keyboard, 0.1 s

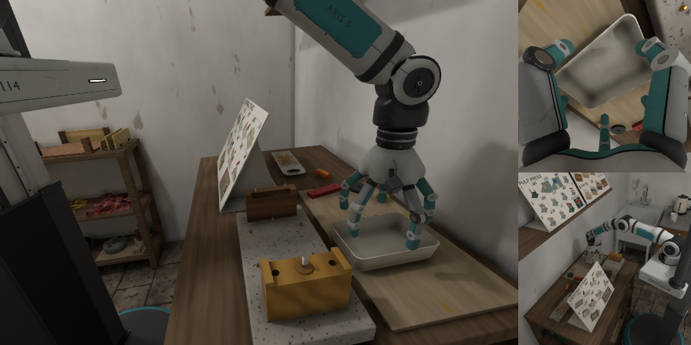R 229 279 390, 1 100 0, -18 0 98, 137, tips 0 -77 146, 73 -23 146, 45 62 146, -45 62 146, -73 -23 146. Base. Camera 361, -2 40 92, 100 6 0

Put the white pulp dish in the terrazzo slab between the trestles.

> f7
